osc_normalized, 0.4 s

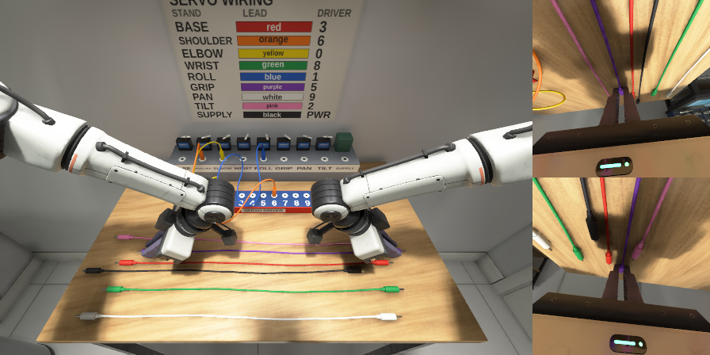R 393 -294 817, 0 -71 -70, 100 0 0, 11. L 392 270 817, 0 71 -70, -100 0 0, 11. Base. Head 0 46. Camera 150 0 1305, 70 0 -71, 0 -100 0

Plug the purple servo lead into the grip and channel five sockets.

[0.030, 0.039, 0.195, 0.050, -0.068, -0.013, 0.99, 0.025, -0.040, 0.197, -0.054, -0.045, 0.013, 1.00, 0.000, 0.000, 0.000, 0.000, 0.000]
